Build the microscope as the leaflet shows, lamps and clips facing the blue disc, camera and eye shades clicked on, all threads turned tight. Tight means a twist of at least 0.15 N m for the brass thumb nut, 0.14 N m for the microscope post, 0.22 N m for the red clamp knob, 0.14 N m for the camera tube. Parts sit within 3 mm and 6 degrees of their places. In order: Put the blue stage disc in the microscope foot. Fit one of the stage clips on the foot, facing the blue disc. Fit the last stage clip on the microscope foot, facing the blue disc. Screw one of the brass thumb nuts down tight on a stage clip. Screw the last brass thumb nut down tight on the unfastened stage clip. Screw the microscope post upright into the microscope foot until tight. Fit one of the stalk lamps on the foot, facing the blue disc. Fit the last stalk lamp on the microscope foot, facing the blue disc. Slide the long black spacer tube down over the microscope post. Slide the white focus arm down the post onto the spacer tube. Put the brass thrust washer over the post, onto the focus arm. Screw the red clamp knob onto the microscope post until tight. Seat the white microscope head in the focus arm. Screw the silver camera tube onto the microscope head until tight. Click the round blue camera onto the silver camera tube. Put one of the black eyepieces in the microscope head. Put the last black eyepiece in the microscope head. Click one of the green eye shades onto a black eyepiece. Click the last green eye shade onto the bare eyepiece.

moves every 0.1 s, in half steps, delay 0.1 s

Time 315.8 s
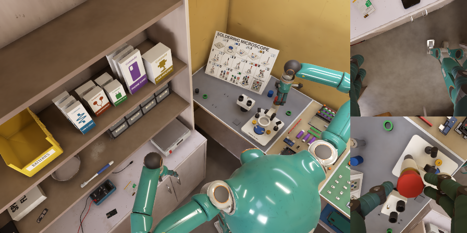C557 R619786453500600500493500400045t500468645i512531646m488531646e681729413 L460790346500600500594500534126t500575645i512426647m488426647e453738271

R498498500502382500500
R498498500502386502500
R500502500500384500500
R502500500500384500500
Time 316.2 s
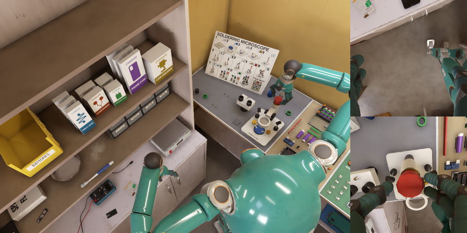C557 R618785453500600500571500430045t500468645i512531646m488531646e681730413 L460790346500600500594500534126t500575645i512426647m488426647e453738271

R500500498500384502500e500500500
R498500498502384502500
R498500498502382502500
R500500500502384500500
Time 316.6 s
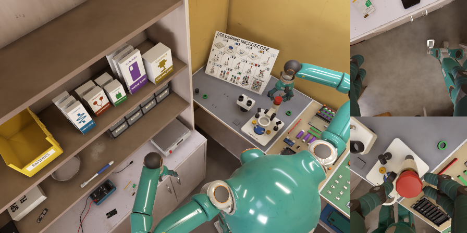C557 R618785453500600500600500509045t500468645i512531646m488531646e681731414 L460790346500600500594500534126t500575645i512426647m488426647e453738271

R502500500502386500500
R500500500500386500500e500500500
R500500500500384500500
R500500500502382502500
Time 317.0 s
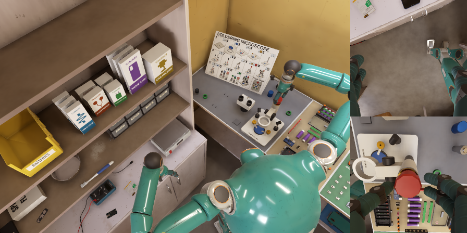C557 R619785453500600500558500582045t500468645i512531646m488531646e681732414 L460790346500600500594500534126t500575645i512426647m488426647e453738271

R500502500500384502500
R502500500500384500500
R500500500502386500500e500500500
R500500500502384502500
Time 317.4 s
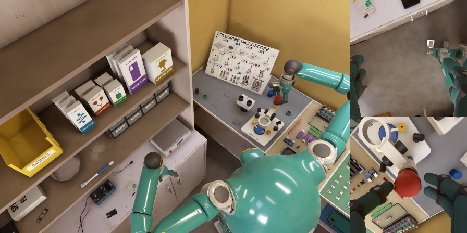C557 R619785453500600500475500597045t500468645i512531646m488531646e681734414 L460790346500600500594500534126t500575645i512426647m488426647e453738271

R500500500500392502500
R502502500500432500500
hold
R500500500500496500500
